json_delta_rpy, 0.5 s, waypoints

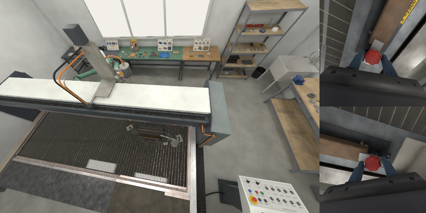R 669 -524 101, 0 0 -100, -2 -100 0, 52. L 816 -258 100, 0 1 -100, -96 28 0, 52. Base. Camera 2764 632 1934, -49 10 -86, 35 93 -9

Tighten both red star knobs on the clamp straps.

{"right": {"position": {"x": -0.9, "y": 0.4, "z": -0.1}, "rotation": {"roll": 0.0, "pitch": 0.1, "yaw": -29.6}, "grip": 0.15}, "left": {"position": {"x": -0.5, "y": 0.4, "z": -0.6}, "rotation": {"roll": -0.3, "pitch": 0.0, "yaw": -29.2}, "grip": 0.14}}
